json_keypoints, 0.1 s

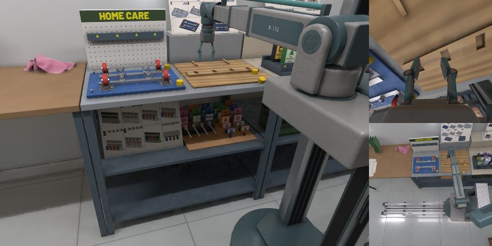R 146 -689 883, 1 0 -100, -92 39 0, 48. Base. Camera 583 512 1202, -23 -84 -49, -97 25 1
{"arm": {"points": [145.2, -689.1, 1002.7, 177.2, -701.9, 882.9, 114.7, -675.7, 882.6]}, "base": [0.0, 0.0, 0.000]}

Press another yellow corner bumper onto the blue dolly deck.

{"arm": {"points": [63.7, -658.8, 1002.7, 95.3, -670.6, 882.7, 31.7, -647.3, 882.8]}, "base": [-0.1, 0.0, 0.000]}
